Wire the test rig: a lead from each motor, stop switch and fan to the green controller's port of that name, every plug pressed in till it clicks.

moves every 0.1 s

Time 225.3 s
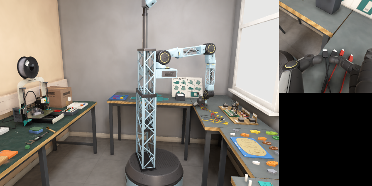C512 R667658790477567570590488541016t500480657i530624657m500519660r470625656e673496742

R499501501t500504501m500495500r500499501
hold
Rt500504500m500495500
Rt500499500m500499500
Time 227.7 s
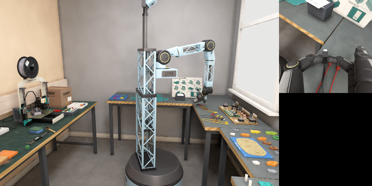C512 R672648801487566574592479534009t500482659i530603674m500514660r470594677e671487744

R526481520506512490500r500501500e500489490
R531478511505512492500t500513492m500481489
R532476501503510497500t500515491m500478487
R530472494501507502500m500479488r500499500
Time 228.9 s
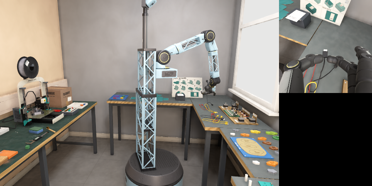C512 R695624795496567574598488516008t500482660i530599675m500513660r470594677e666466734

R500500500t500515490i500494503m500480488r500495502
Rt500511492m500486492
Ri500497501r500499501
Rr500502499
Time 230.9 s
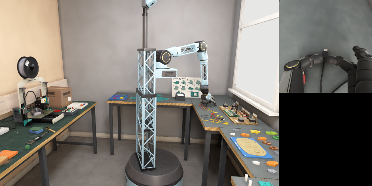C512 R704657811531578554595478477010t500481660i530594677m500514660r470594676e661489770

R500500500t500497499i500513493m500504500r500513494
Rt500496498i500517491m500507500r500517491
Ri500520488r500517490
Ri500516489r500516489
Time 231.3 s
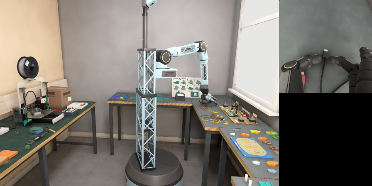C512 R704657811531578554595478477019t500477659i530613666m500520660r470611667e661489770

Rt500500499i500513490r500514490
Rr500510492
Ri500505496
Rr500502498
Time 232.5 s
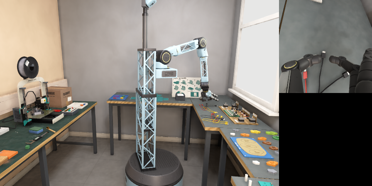C512 R704648811531578554595478477020t500477658i530623659m500521660r470621661e659480769

hold
R501498500
R504492497497503505500r500503497
R506486494495507510500e504478477
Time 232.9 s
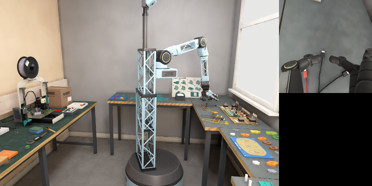C512 R705646810530581551595482474020t500477658i530622659m500521660r470619662e659479768

R507486493494509511500r500503497
R507491493494509511500r500503497
R507494495494508511500r500503497
R506494494494508511500r500503497
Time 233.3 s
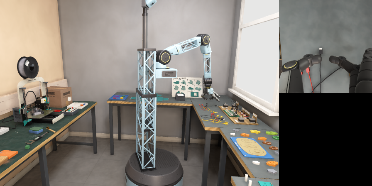C512 R708643807522589540593494463020t500477658i530622659m500521660r470616664e662472755

R507494493493510511500
R508494493492512511500r500505496
R509494493492513511500r500506495e518515449
R510494491491516512500e514517462
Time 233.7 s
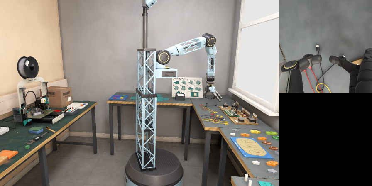C512 R712640804514596526584503446020t500477658i530622659m500521660r470618663e670475735

R513494488488523513500r500505496e507513485
R514495486487528512500r500505496
R517497484487532507500r500505496
R519502481490533501500r500503497
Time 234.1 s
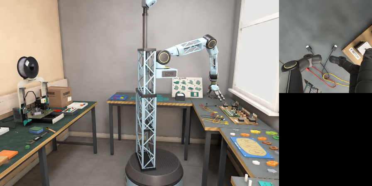C512 R719639797507600504553500415020t500477658i530622659m500521660r470623659e671478735

R519512480494532493500
R516521482498528489500e486499548
R510526489501519489500e486505548
R504524494502510492500e489508538
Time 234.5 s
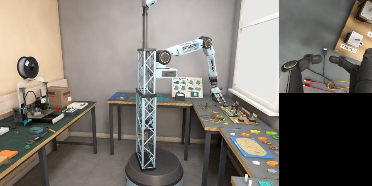C512 R724648790519598498519495402020t500477658i530622659m500521660r470624657e667479751

R501513498
R500503500500500498500
hold
hold
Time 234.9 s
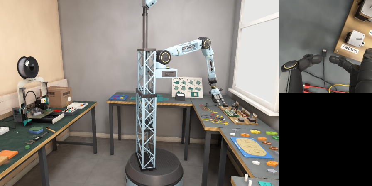C512 R725650790521598499518495402020t500477658i530622659m500521660r470624657e665481756

R500500500
R500501500
R500510500
R499521501
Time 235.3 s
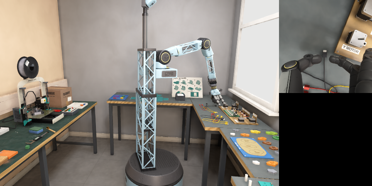C512 R725653790521598499518495402020t500477658i530622659m500521660r470624657e665482757

R499524500
R500520500
R500511500500500500500
R500504500
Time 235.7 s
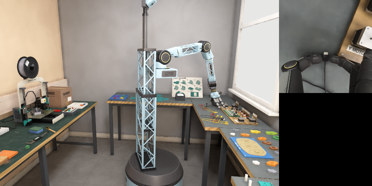C512 R725660790521598498518495402020t500478657i530622659m500521660r470624657e666489758

Rt500499501
Rt500500501i500502498m500499500
Rt500504501m500495500
hold
Rt500504501m500495500
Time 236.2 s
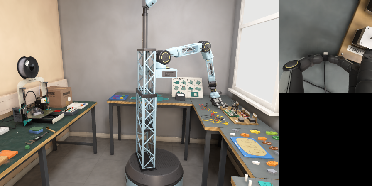C512 R725659791521598499518495402013t500481658i530621660m500517661r470624657e666489758

Rt500499500m500498499
Rt500501498i500501499m500494496r500497503
Rt500504497i500497502m500490494r500493506
Rt500506497i500494505m500488494r500493506
Ri500493506m500490495r500492506
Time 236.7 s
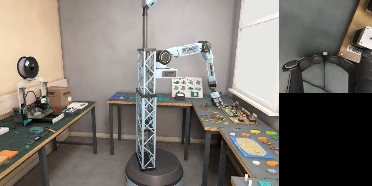C512 R725660790521598498518494402011t500480657i530618663m500515659r470619662e666489758

Rt500507497i500492506m500490495r500492506
Rt500508497r500492506
Ri500492505r500492506
hold
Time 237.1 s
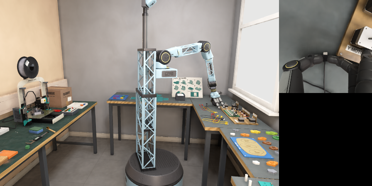C512 R725659790521598497518493402011t500481657i530615665m500515659r470616665e666489759

R499499502i500492505m500489495r500492505
R499495502
R499487501i500492505r500492505
R500479500i500492505r500492505
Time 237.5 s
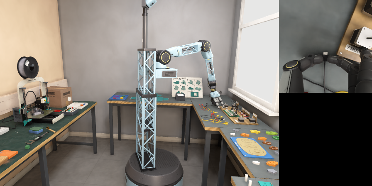C512 R724657790521598498518494402011t500481657i530608669m500515659r470608669e666487759

R501482500t500507496i500492505r500492505
Ri500492504r500492504
hold
hold
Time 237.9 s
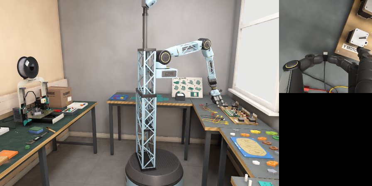C512 R724653790521598498517495402011t500481657i530604672m500515659r470599675e666483757

R489491508498493499500i500493504r500496502
R476484514495486498500e480478529
R466478518492477497500i500494503e470471541
R461477518489471497500i500497501m500490496e464471546
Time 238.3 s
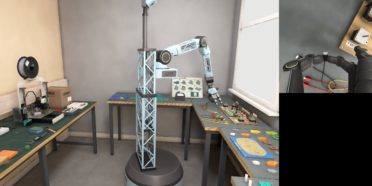C512 R716647795524597497535488407011t500481657i530597676m500515659r470595676e658475767

R461478514487468498500t500506497m500491496r500499500e462473543
R462481509486468498500i500499500m500490495e463477538
R464484503486468499500t500507496m500489494e465480532
R466485498486468500500e468482526
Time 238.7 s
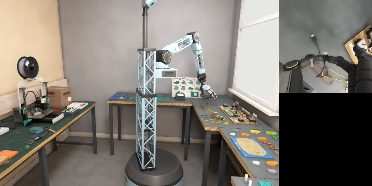C512 R700638798530595492573471438011t500481657i530595676m500515660r470594676e641464784

R467488492486468502500t500508496m500488495e472484520
R468490489485468502500e475487517
R470492486485469503500e478489514
R472494484486469504500e481490511
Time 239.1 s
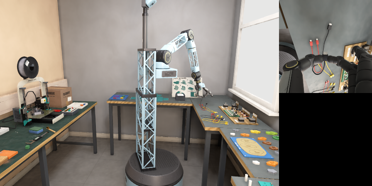C512 R686634794533593487593465486010t500481657i530595676m500515660r470594676e629458793

R474495481486469505500e485491507
R475495480486469506500e488492505
R475496480487469507500
R477498478487469507500
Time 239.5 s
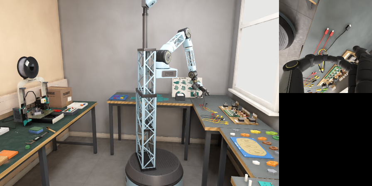C512 R675631786532593484590475537010t500481657i530595676m500515660r470594676e623454796

R479500476487469508500
R482501474488469509500
R484502473489469510500
R487504471489469510500
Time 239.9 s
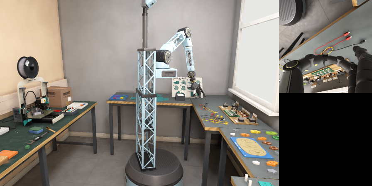C512 R667631775529594482563496577010t500481657i530595676m500515660r470594676e623453794

R490506471490469511500
R491507470491469512500
R494507469492469512500
R495507468492469512500
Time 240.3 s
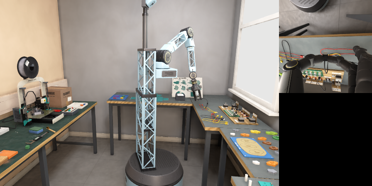C512 R663634762522596481520515597010t500481657i530595676m500515660r470594676e630454789

R496508469493469513500
R497509469495469514500
R498509467496469514500
R499510466497469514500
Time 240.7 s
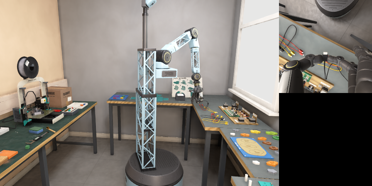C512 R662638749511597481469522593010t500481657i530595676m500515660r470594676e640456780

R499511466498469515500
R501513465500469515500
R504515462501469516500
R506518460502469516500
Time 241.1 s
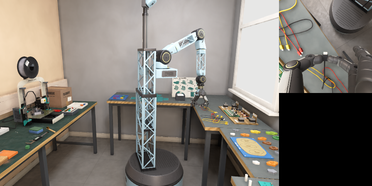C512 R662644734498598482427511567010t500481657i530595676m500515660r470594676e654461762

R508521461504471515500e533520446
R508525462504474514500e530525447
R506528470504480511500e525529459
R504528482503490506500t500506497m500490495e518530476
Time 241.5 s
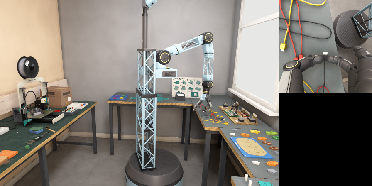C512 R665654718484597483407491535010t500481657i530595676m500515660r470594676e667471742

R501518495501497501500t500502499m500496498e509518493
Rt500499500m500500501e503508498
Rm500501500
R501499500500500500500t500499500
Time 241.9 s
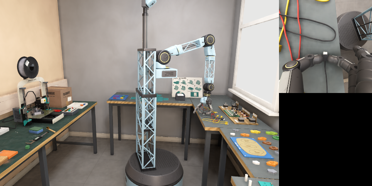C512 R665659717484597484406489532013t500480658i530595676m500517661r470594676e669476740

Rm500501499
Rt500497499m500502499
Rt500494500i500509496m500507499r500509496
Ri500517491m500506499r500517491
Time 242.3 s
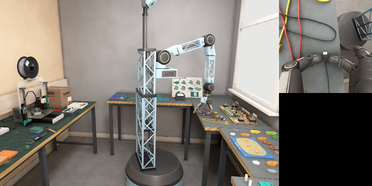C512 R665659717483597484406489532019t500477657i530597675m500520660r470596676e669476740

Rt500498501i500517490m500503500r500517490
Ri500516489r500516489
Ri500514489r500514490
Ri500511492r500511492
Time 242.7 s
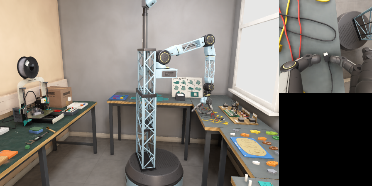C512 R665658717483597484406489532024t500475658i530618662m500523660r470618663e669476740

R499496500r500506495
R499490500i500503498r500502498
R500483500r500501499
R500478499r500504496
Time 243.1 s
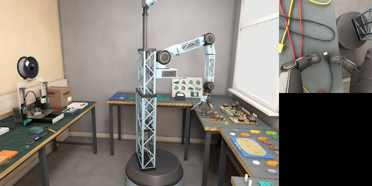C512 R665654717484597484406489532024t500475658i530625657m500523660r470621660e668472739

R500477499r500504496
R500479500
R500487500r500504496
R500495500r500503497
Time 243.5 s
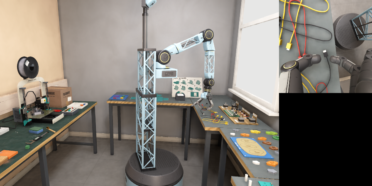C512 R665646717484597484406490532024t500475658i530624658m500523660r470622660e664464738

hold
hold
hold
Rr500503497
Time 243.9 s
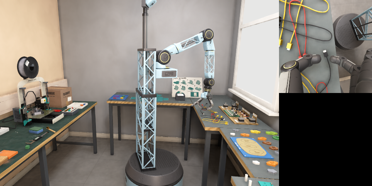C512 R665646717483597484406489532024t500475658i530624658m500523660r470621660e664463738

hold
hold
Rr500503497
hold
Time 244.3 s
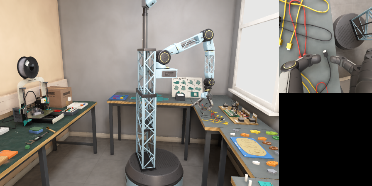C512 R665646717483597484406489532024t500475658i530624658m500523660r470619662e664463738

Rr500503497
Rr500503497
Rr500503497
R500498503499503498500t500503500m500497500r500507494
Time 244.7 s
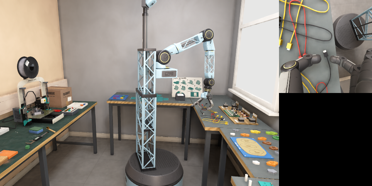C512 R665646717484597484406490532024t500475658i530624658m500523660r470617664e664463738

R502494508496509494500t500502499m500497499r500507494
R504490512494516490500t500501500m500499500r500507494
R504488516494520487500t500500499m500498499
R505488516493522486500t500503498i500498501m500494497r500499500
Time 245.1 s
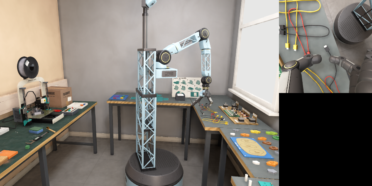C512 R667642722494598479417507555019t500477658i530624658m500520659r470624658e658461752

R506490517494523485500t500499500i500501499m500500501r500501499
R506493519495524483500t500502499i500500499m500497499r500499500
R506494519495526482500t500500501i500505496m500502502r500502498
R506495519496527480500
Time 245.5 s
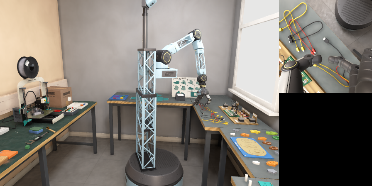C512 R670639730509595471448529580016t500478657i530621660m500518659r470623658e646461775

R506496520498527479500
R506498520500527478500
R507498519502527478500
R507498520503527478500e470514535
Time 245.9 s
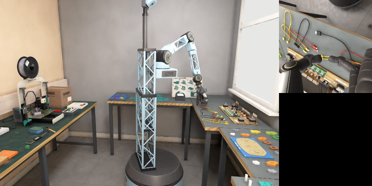C512 R673637738526590465496537593018t500478658i530623658m500519660r470624657e632466795

R507499519505526477500e474513529
R506500519507526477500e478512524
R506500519509525477500e487508515
R507500520511525477500
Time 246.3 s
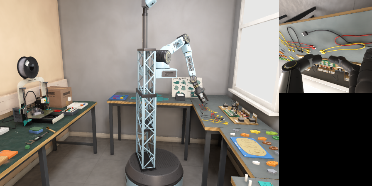C512 R677637747541583462542520588018t500478658i530623658m500519660r470624657e623471805

R508500519512524477500
R507500519514523478500
R507500520516522479500
R508500521518521479500
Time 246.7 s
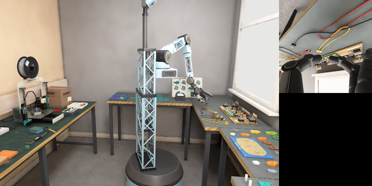C512 R680637755554575462572483568018t500478658i530623658m500519660r470624657e625472804

R508500521520520480500
R508500522522520481500
R509500522524519482500
R510500523525518484500
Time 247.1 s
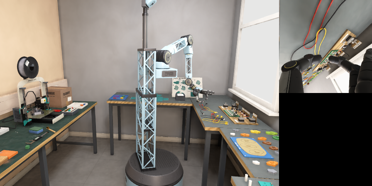C512 R684637765564571469577444532018t500478658i530623658m500519660r470624657e631472799

R510500524527517486500
R511500526530515488500
R512500527532513492500
R513500528533512495500
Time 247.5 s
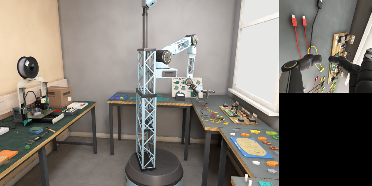C512 R689636778569571485569429486018t500478658i530623658m500519660r470624657e641472789

R513500529533509498500
R513501529532506501500
R514502530531503504500
R515504531531500506500e529504452
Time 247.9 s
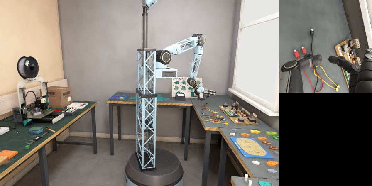C512 R695637791567573512567447449018t500478658i530623658m500519660r470624657e655471769

R515506532530497508500e523508460
R513512531527494509500e523516464
R513518527524493508500e525527465
R511523522521493508500e524535467
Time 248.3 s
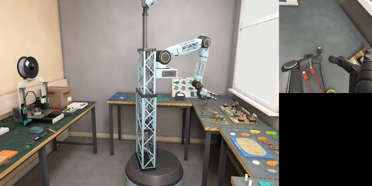C512 R700643805556571543575477439018t500478658i530623658m500519660r470624657e664478756

R506528513516494506500e522539469
R502528504509495503500e518537474
R500518499504497501500e510522485
Re504508493
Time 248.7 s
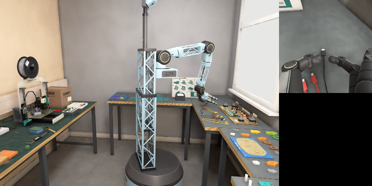C512 R702651808551567554579488440018t500478658i530623658m500519660r470624657e671491747

hold
hold
hold
R503510505500499500500
